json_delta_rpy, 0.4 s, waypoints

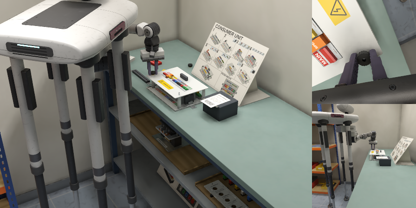R 477 -161 91, 0 0 -100, -56 83 0, 23. Base. Camera -1425 -893 1077, 81 31 -50, 34 -94 -3

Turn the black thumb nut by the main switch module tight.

{"arm": {"position": {"x": 0.9, "y": 0.3, "z": 0.0}, "rotation": {"roll": 0.0, "pitch": 0.0, "yaw": -53.3}, "grip": 0.13}, "base": {"forward": 0.0, "left": -0.1, "turn_left": 0.0}}
